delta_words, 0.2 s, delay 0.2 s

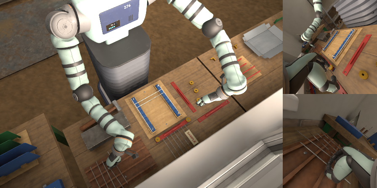R -128 993 82, 10 98 -14, -81 0 -59, 0, tips 15 33 90, 16 43 92, 6 37 55. L 320 903 372, 0 100 0, 94 0 33, 19, tips 14 -17 91, 14 -61 92, 5 -36 62. Base. Camera 1001, 0 90 43, 100 0 0

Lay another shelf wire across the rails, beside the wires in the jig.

R up 34 tipaway 0 open 1t501508495i502492495m500501497 L right 0 close 1t500501500i500500500m500500500 B500500500
